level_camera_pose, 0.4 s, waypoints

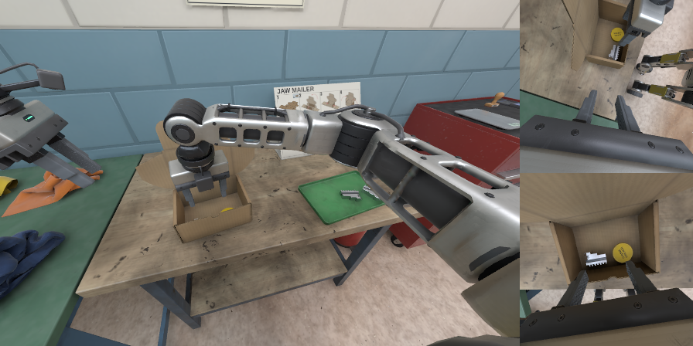R -132 324 302, -6 99 13, 91 0 42, 68. L -323 207 251, 32 94 13, 36 0 -93, 34. Base. Head -13 39. Camera 446, 0 63 77, 100 0 0
R467581325494599513591500542068 L419552313532594513536500407034 B500500500 E500500

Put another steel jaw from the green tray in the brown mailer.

R503579334490599510572500570058 L419552313532594512536500407035
